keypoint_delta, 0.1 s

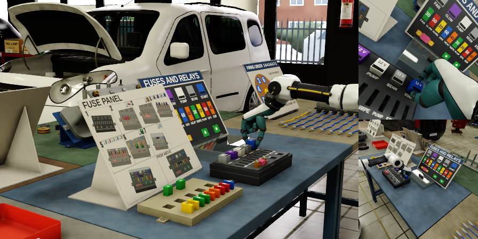R 250 385 1612, -2 100 0, -83 -2 56, 12, tips 15 29 124, 15 66 125, 7 45 63, -10 42 56, -22 42 51. Base. Camera 457, 0 19 98, 100 -1 0

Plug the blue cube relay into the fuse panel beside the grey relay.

R500513499491499506510499493t502521493i503478493m500500500r500500500l500500500 B500500500
